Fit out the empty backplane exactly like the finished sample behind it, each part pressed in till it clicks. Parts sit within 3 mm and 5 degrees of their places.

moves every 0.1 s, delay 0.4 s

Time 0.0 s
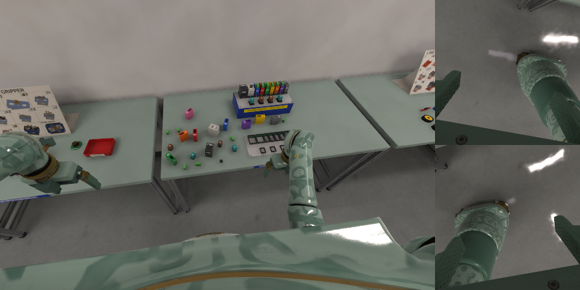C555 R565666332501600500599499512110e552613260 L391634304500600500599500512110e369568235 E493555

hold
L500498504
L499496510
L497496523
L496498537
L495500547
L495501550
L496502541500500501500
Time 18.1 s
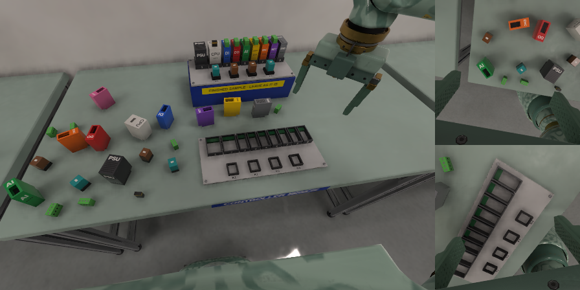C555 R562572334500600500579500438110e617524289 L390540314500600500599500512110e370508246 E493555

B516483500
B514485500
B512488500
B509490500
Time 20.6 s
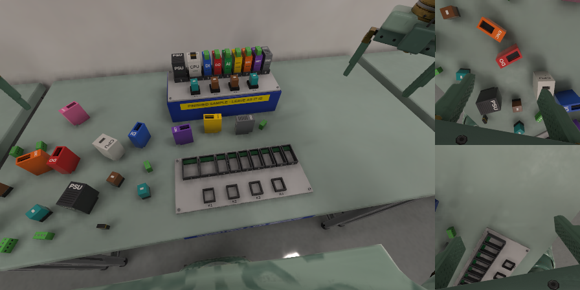C555 R592561338499600500579500438110e628524278 L392568314500600499559501581078e368516246 E493555

L502520500501485500500
L500509499500493500500
L500502499
hold
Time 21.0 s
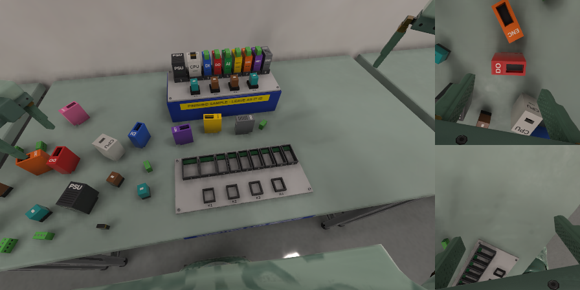C555 R606558339499600500579500438110e629525275 L394587314500600499511501599078e367522248 E493555

hold
L497503500
L494508501
L495516500
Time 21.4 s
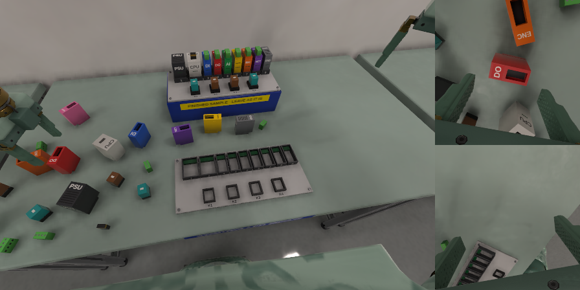C555 R606558340500600500579500438110e629525275 L394592314500600499497501600078e367524249 E493555

L498522500
L499526499
L500525499
L500519499501500500500
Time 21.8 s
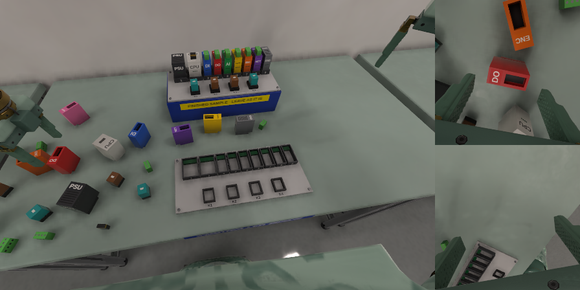C555 R606558340500600500579500438110e629525275 L392595314500600499497501600078e367525249 E493555

L500511500501500500460e499508499
L500505500501500500460e499507499
L500502499500500500460
L500502499500500500490
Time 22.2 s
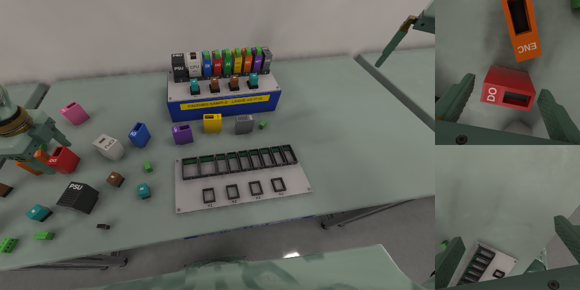C555 R606558340500600500579500438110e629525275 L392605314500600499497501600078e367528250 E493555

L500502499500500500490
L500502499500500500490
L500501499
L500496499
L501487499
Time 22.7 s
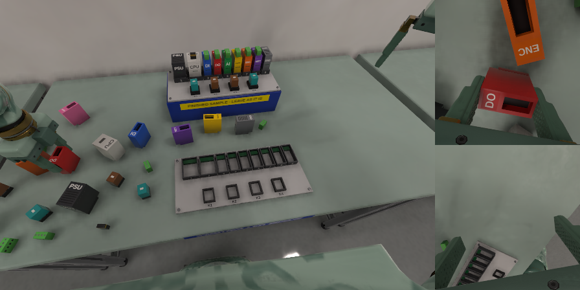C555 R606558340500600500579500438110e629525275 L392607314500600500497500600056e367530250 E493555

L503471500500502500500
L508459500500506500500
L521456500500515500500
L535460501499524500500
L545470501499532500500
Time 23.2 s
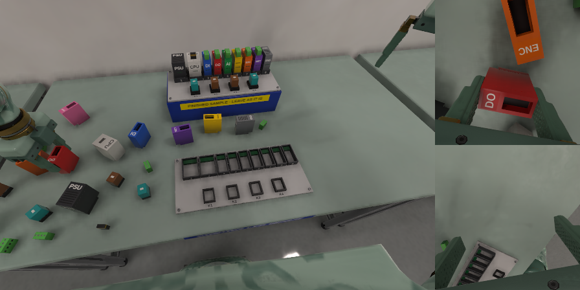C555 R606558339500600500579500438110e629525275 L392605314500600500497500600056e367530249 E493555

L552480501499537500500
L554490500500539499500
L555495500500540499500
L554498500500539499500
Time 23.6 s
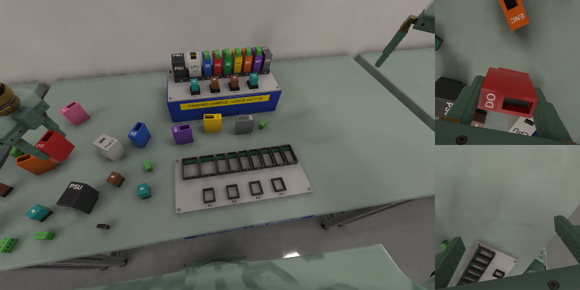C555 R606558340500600500579500438110e629525275 L400589314500600500517500599056e368524251 E493555

L555499500500539499500
L554500500500539499500
L554500500500539499500
L554500500500539499500
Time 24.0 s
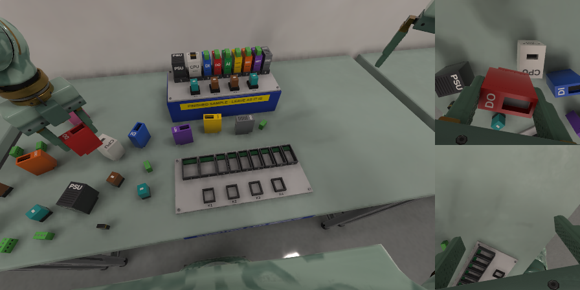C555 R606558340500600500579500438110e629525275 L422583315499600500567500574056e374520262 E493555

L555499500500539499500
L554499500500539499500
L554500500500540499500
L554500500500540499500
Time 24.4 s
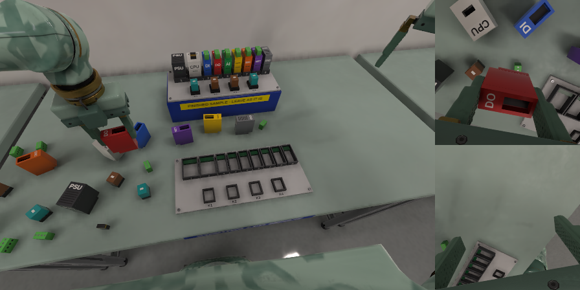C555 R606558340500600500579500438110e629525275 L445583315500600500596500526056e385519277 E493555

L554500501501539499500
L555500501501539499500
L555502500501539500500
L554507500501539500500
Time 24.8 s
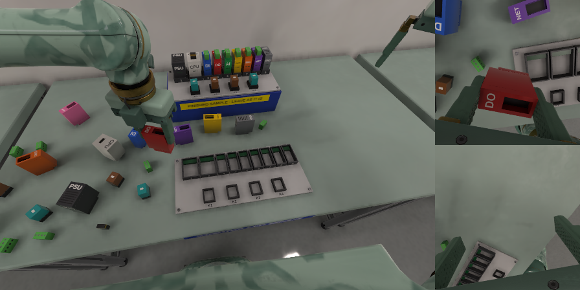C555 R606558340500600500579500438110e629525275 L468583315500600499595500469056e401521290 E493555

L552513500500538499500
L546522500500533499500
L536529500501526499500
L520526500501515499500e519529501
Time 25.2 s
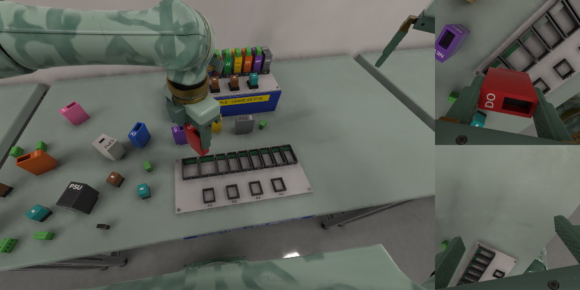C555 R606558340500600500579500438110e629525275 L491584315499600500563500422056e421525300 E493555

L507519500
L501510500
hold
hold
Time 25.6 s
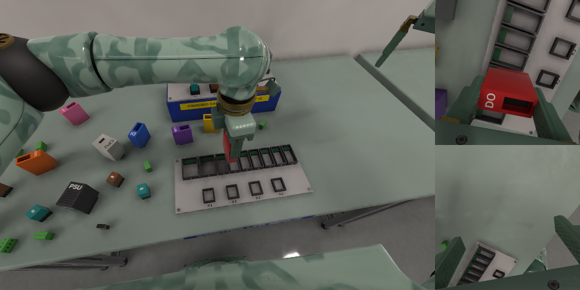C555 R606558340500600500579500438110e629525275 L510592316499600499520499402056e439536303 E493555

hold
L499503501501501500500
L499506502
L500507501501500500500
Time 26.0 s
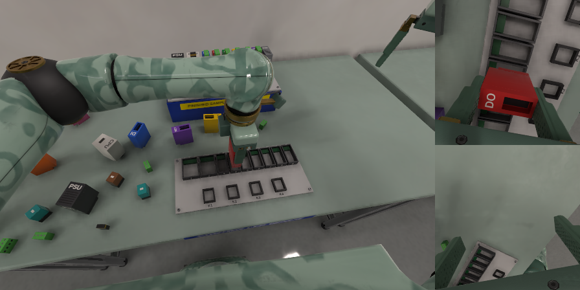C555 R606558339500600500579500438110e629525275 L512597315500600500515500401056e441541303 E493555

L500506500
L500507499
L499509499
L499510500
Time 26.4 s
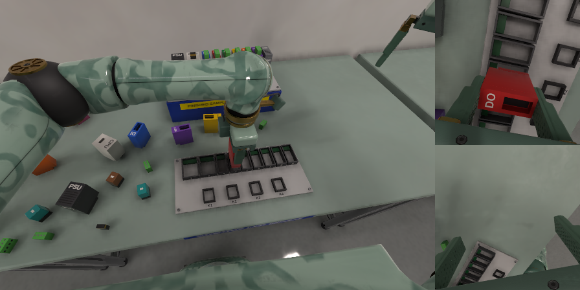C555 R606558339500600500579500438110e629525275 L512599316500600501514501401056e441542303 E493555

L500511500
L500511500
L500511500
hold
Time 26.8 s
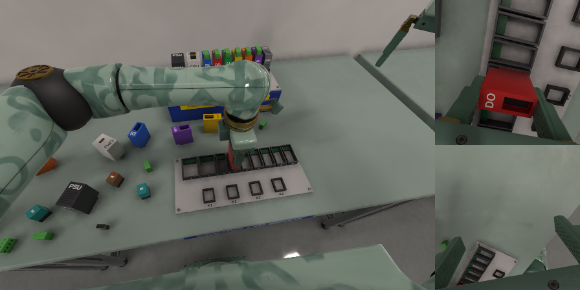C555 R606558339500600500579500438110e629525275 L512602316500600501515501401056e441545303 E493555

hold
hold
L499502500
L499498500
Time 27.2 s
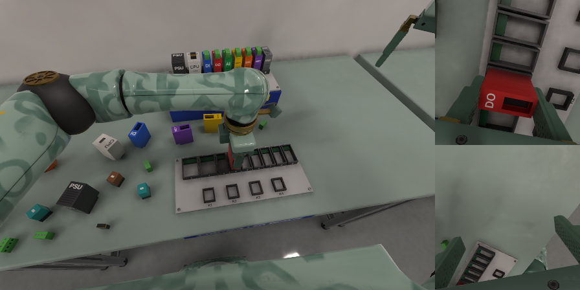C555 R606558340500600500579500438110e629525275 L512605316500600501514501401056e441547303 E493555

hold
hold
hold
hold
L500498500500500500512
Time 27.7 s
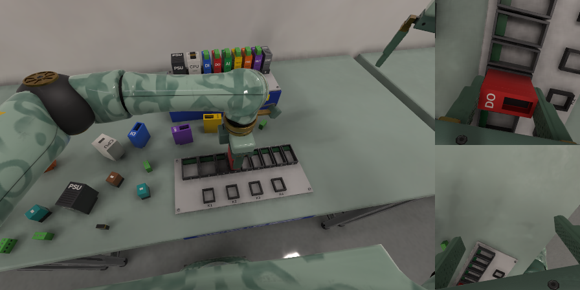C555 R606558339500600499579500438110e629525275 L512605316500600501514501401056e441546302 E493555

hold
hold
hold
L500499499
L500494499
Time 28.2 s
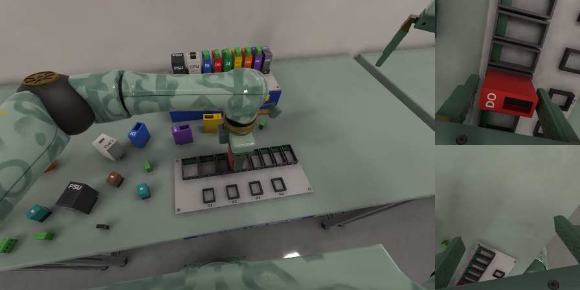C555 R606558339500600500579500438110e629525275 L512605316500600501514501401068e441546303 E493555

L500487499
L500475500
L496467500500502500500
L479474502500514500500
L460485504500527500505
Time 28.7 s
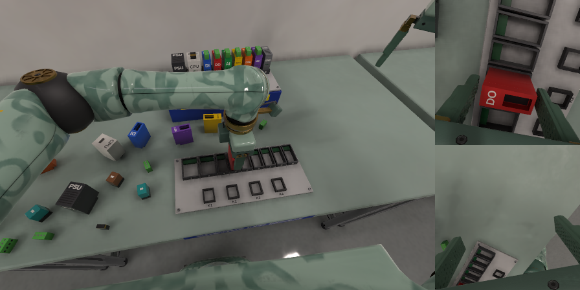C555 R606558339500600500579500438110e629525275 L512603316500600501514501401068e441546303 E493555

L448495505500534500500e454514494
L445499505500536501500e452519490
L445502505499537501500
L445503505499538501505
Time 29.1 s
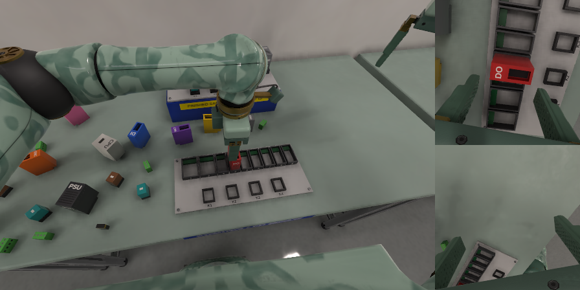C555 R606558339500600500579500438110e629525275 L506592317500600501501501400068e437538303 E493555

L444503505500538501500
L444503504500537501500
L445503504500537501500
L445503505499537501500e466518473
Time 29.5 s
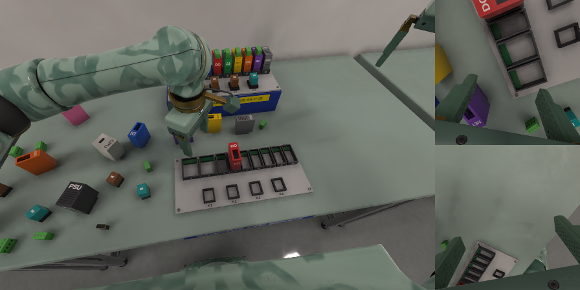C555 R606558339500600500579500438110e629525275 L484591319501600501450501413078e417545299 E493555

L444503505499537501500
L444503505500537501500
L445503505500537500500
L446503505500537500500
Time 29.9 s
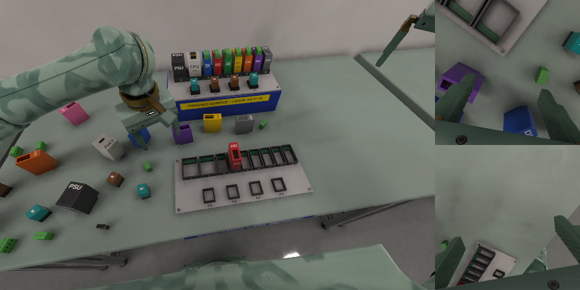C555 R606558339500600500579500438110e629525275 L461592321501600501412501452078e399551290 E493555

L447503504500535501500e484515475
L452504504500532501500e487511479
L468506502500521501500e491505486
L485508501500510501500e495502493
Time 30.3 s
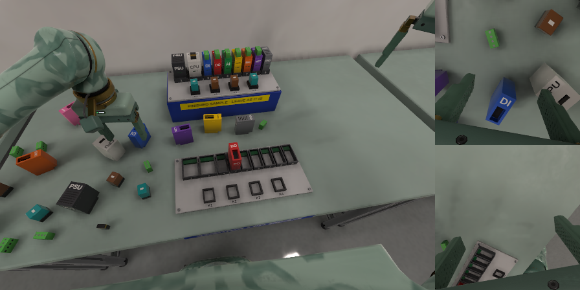C555 R606558340500600500579500438110e629525275 L438594324501600500400501504078e387558278 E493555

hold
hold
hold
hold
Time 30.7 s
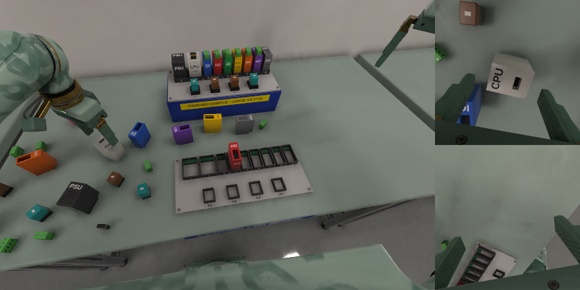C555 R606558340500600500579500438110e630525275 L421596325500600500409500542078e381562269 E493555

L500506499
L500513499
L500520498
L500523499
L500518499
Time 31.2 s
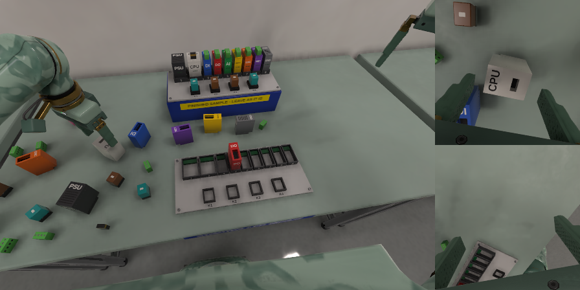C555 R606558339500600500579500438110e629525275 L421596325500600500410500543078e381562269 E493555

L501512499501500500460
L500506499501500500460
L500502500500500500460
L500501500500500500490
